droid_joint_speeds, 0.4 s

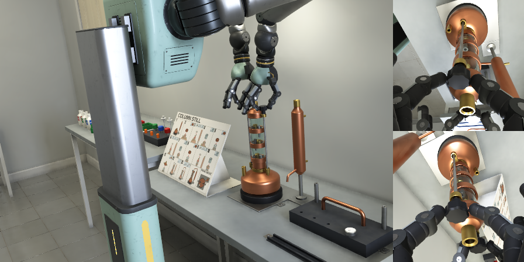R joints 104 28 -111 123 -60 0 23, 419 -42 364, 3 20 -98, -95 32 4, 28, tips 0 -25 145, 23 78 145, 0 20 146, -23 77 145. L joints 104 28 -112 116 -61 11 -22, 423 53 365, -11 -18 -98, 94 -34 -4, 28, tips 0 24 145, 23 -78 145, 0 -22 146, -23 -78 145. Torso joints 919. Base. Camera -519 -1119 674, 50 83 -26, 83 -54 -11

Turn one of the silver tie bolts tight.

[0.13, -0.20, -0.21, -0.36, 0.10, 0.61, -2.25, 0.78, 0.000, -0.003, 0.000, 0.000, 0.006, -0.003, 0.000, 0.000, 0.000, 0.000, 0.004, -0.002, -0.13, 0.07, 0.15, 0.34, -0.13, -0.64, 2.35, 0.79, 0.000, 0.000, 0.000, 0.000, 0.000, 0.000, 0.000, 0.000, 0.000, 0.000, 0.000, 0.000, 0.006, 0.000, 0.000, 0.000]
